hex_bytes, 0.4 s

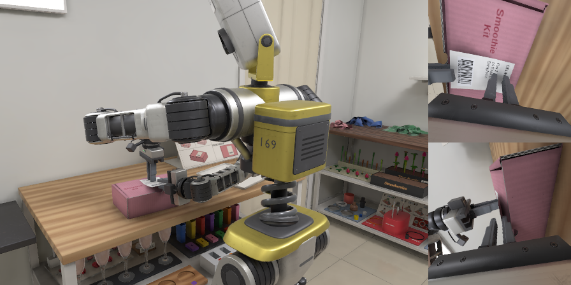R -177 412 1068, -68 17 71, 12 98 -13, 12. L -227 418 1145, -2 100 3, -57 -4 82, 13. Base. Camera 505, 0 24 97, 100 -1 0

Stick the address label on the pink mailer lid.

8097F2713800800800E3E8018007FA800800800E1B800800800
